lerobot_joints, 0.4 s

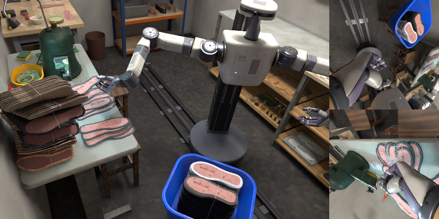R joints 63 103 -80 93 -145 93 102, 235 -824 906, -29 -94 15, -16 -11 -98, 0, tips 15 38 124, 21 54 125, 4 50 125, -12 47 122, -28 49 109. L joints 79 73 -78 100 -43 83 -96, 433 232 922, -42 -91 -5, -19 3 98, 40, tips 15 -19 124, 21 -74 126, 4 -74 126, -12 -75 122, -28 -77 109. Torso joints 538. Base. Camera 1386 -457 1706, -76 1 -65, -4 100 6
{"right_j1.pos": 62.6, "right_j2.pos": 102.6, "right_j3.pos": -79.5, "right_j4.pos": 93.1, "right_j5.pos": -144.8, "right_j6.pos": 92.5, "right_j7.pos": 102.3, "right_grip.pos": 0, "right_thumb_x.pos": 14.9, "right_thumb_y.pos": 38.0, "right_thumb_z.pos": 124.2, "right_index_x.pos": 20.8, "right_index_y.pos": 53.9, "right_index_z.pos": 125.4, "right_middle_x.pos": 3.7, "right_middle_y.pos": 50.4, "right_middle_z.pos": 125.4, "right_ring_x.pos": -12.3, "right_ring_y.pos": 47.3, "right_ring_z.pos": 121.7, "right_little_x.pos": -27.6, "right_little_y.pos": 48.7, "right_little_z.pos": 109.5, "left_j1.pos": 79.1, "left_j2.pos": 73.1, "left_j3.pos": -77.8, "left_j4.pos": 100.2, "left_j5.pos": -42.6, "left_j6.pos": 83.3, "left_j7.pos": -95.6, "left_grip.pos": 41, "left_thumb_x.pos": 15.1, "left_thumb_y.pos": -19.2, "left_thumb_z.pos": 124.3, "left_index_x.pos": 21.3, "left_index_y.pos": -73.9, "left_index_z.pos": 125.5, "left_middle_x.pos": 4.4, "left_middle_y.pos": -74.1, "left_middle_z.pos": 125.6, "left_ring_x.pos": -12.4, "left_ring_y.pos": -74.5, "left_ring_z.pos": 121.9, "left_little_x.pos": -27.6, "left_little_y.pos": -76.5, "left_little_z.pos": 108.9, "t1.pos": 537.8, "forward.pos": 0.0, "left.pos": 0.0, "turn_left.pos": 0.0}

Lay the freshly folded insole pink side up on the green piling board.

{"right_j1.pos": 62.5, "right_j2.pos": 102.9, "right_j3.pos": -79.4, "right_j4.pos": 95.3, "right_j5.pos": -144.5, "right_j6.pos": 94.4, "right_j7.pos": 103.6, "right_grip.pos": 0, "right_thumb_x.pos": 13.4, "right_thumb_y.pos": 50.3, "right_thumb_z.pos": 120.0, "right_index_x.pos": 20.9, "right_index_y.pos": 48.6, "right_index_z.pos": 123.2, "right_middle_x.pos": 4.4, "right_middle_y.pos": 45.8, "right_middle_z.pos": 123.0, "right_ring_x.pos": -12.1, "right_ring_y.pos": 44.4, "right_ring_z.pos": 120.4, "right_little_x.pos": -27.6, "right_little_y.pos": 48.7, "right_little_z.pos": 109.5, "left_j1.pos": 79.1, "left_j2.pos": 73.1, "left_j3.pos": -77.8, "left_j4.pos": 100.2, "left_j5.pos": -42.6, "left_j6.pos": 83.3, "left_j7.pos": -95.6, "left_grip.pos": 41, "left_thumb_x.pos": 15.2, "left_thumb_y.pos": -20.0, "left_thumb_z.pos": 124.4, "left_index_x.pos": 21.3, "left_index_y.pos": -74.5, "left_index_z.pos": 125.5, "left_middle_x.pos": 4.4, "left_middle_y.pos": -74.2, "left_middle_z.pos": 125.6, "left_ring_x.pos": -12.4, "left_ring_y.pos": -74.6, "left_ring_z.pos": 121.9, "left_little_x.pos": -27.5, "left_little_y.pos": -76.6, "left_little_z.pos": 108.9, "t1.pos": 537.8, "forward.pos": 0.0, "left.pos": 0.0, "turn_left.pos": 0.0}
